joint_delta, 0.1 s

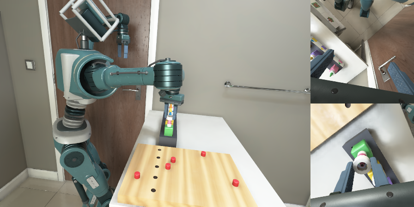R joints 110 62 -111 120 -84 82 -160, 390 -259 160, 0 0 -100, -58 82 0, 33. L joints -17 140 65 115 149 -95 65, 266 147 427, 0 0 -100, 0 100 0, 110. Torso joints 441. Base. Camera -86 -946 479, 47 83 -29, 88 -47 7

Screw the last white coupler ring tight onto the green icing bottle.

R473499486502469472450493 L500500500501500500500500 B500500500
